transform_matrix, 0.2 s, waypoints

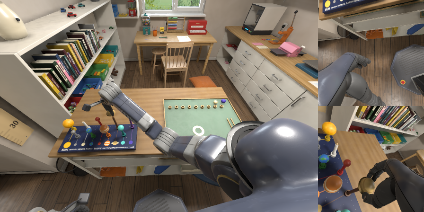R 611 21 206, 0 0 -100, 97 23 0, 34, tips 16 22 124, 24 71 125, 7 71 125, -10 43 56, -22 41 51. L 187 214 135, -52 -9 -85, -84 -14 53, 96, tips 15 12 123, 21 -106 124, 4 -106 125, -13 -107 122, -28 -104 102. Base. Head -26 48. Camera 103 -34 728, 60 -30 -74, -45 -90 0
right matrix: -0.234 0.972 -0.001 0.611 0.972 0.234 0.001 0.021 0.001 0.000 -1.000 0.206; gripper: 0.034; thumb: 0.016 0.022 0.124; index: 0.024 0.071 0.125; middle: 0.007 0.071 0.125; ring: -0.010 0.043 0.056; little: -0.022 0.041 0.051
left matrix: 0.171 -0.836 -0.521 0.187 -0.985 -0.144 -0.093 0.214 0.003 0.529 -0.848 0.135; gripper: 0.096; thumb: 0.015 0.012 0.123; index: 0.021 -0.106 0.124; middle: 0.004 -0.106 0.125; ring: -0.013 -0.107 0.122; little: -0.028 -0.104 0.102
base: 0.000 0.000 0.000
head: -0.461 0.837

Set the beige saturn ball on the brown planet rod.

right matrix: -0.234 0.972 0.002 0.612 0.972 0.234 0.002 0.021 0.002 0.002 -1.000 0.189; gripper: 0.019; thumb: 0.017 0.029 0.123; index: 0.023 0.066 0.124; middle: 0.007 0.069 0.125; little: -0.021 0.042 0.051
left matrix: 0.171 -0.837 -0.520 0.187 -0.985 -0.144 -0.093 0.215 0.002 0.529 -0.849 0.135
head: -0.460 0.837
